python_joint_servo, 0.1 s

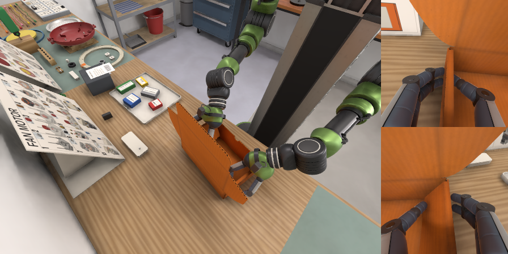R joints -15 -17 101 36 -37 72, 510 -113 842, 73 -14 -66, -11 -99 8, 45, tips 0 -42 145, 12 20 147, -12 20 146. L joints -5 -12 93 60 -50 41, 537 109 831, 78 -8 -62, -10 -99 0, 5, tips 0 15 143, 12 -7 145, -12 -7 146. Torso joints 692. Base. Camera 751 143 1391, -41 -43 -80, -74 68 1
right.servo_j([-0.257, -0.289, 1.771, 0.624, -0.648, 1.253])
right.gripper.move(0.045)
right.move_thumb(0.000, -0.042, 0.145)
right.move_index(0.012, 0.020, 0.147)
right.move_middle(-0.012, 0.020, 0.146)
left.servo_j([-0.079, -0.208, 1.625, 1.046, -0.866, 0.710])
left.gripper.move(0.005)
left.move_thumb(0.000, 0.015, 0.143)
left.move_index(0.012, -0.007, 0.145)
left.move_middle(-0.012, -0.007, 0.146)
torso.move(0.692)
base.move(0.000, 0.000, 0.000)

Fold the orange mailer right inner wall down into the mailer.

right.servo_j([-0.254, -0.287, 1.769, 0.627, -0.650, 1.255])
right.gripper.move(0.040)
right.move_thumb(0.000, -0.041, 0.145)
right.move_index(0.012, 0.015, 0.147)
right.move_middle(-0.012, 0.015, 0.146)
left.servo_j([-0.089, -0.216, 1.592, 1.110, -0.814, 0.615])
left.gripper.move(0.000)
left.move_thumb(0.000, 0.008, 0.140)
left.move_index(0.012, 0.000, 0.142)
left.move_middle(-0.012, 0.000, 0.143)
